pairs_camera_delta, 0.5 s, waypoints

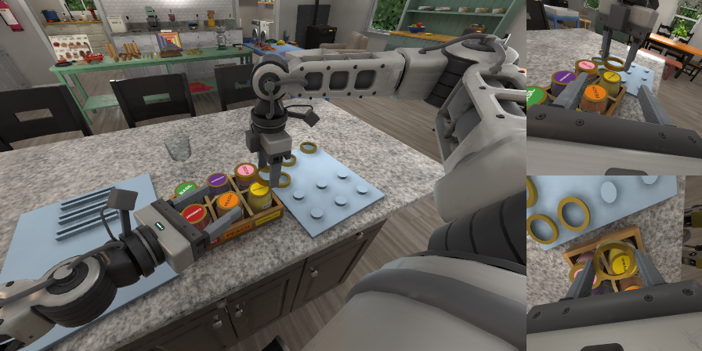R 11 -6 471, 0 75 67, 37 62 -69, 59. L -84 50 374, 63 -40 66, 77 42 -48, 77. Base. Head -35 42. Camera 425, 0 -75 -66

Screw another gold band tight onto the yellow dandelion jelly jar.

R: position x=-20 y=+14 z=-16 rotation rx=-0.1 ry=-11.1 rz=-9.9 grip=-13 | base forward=+0 left=+0 turn_left=+0.0
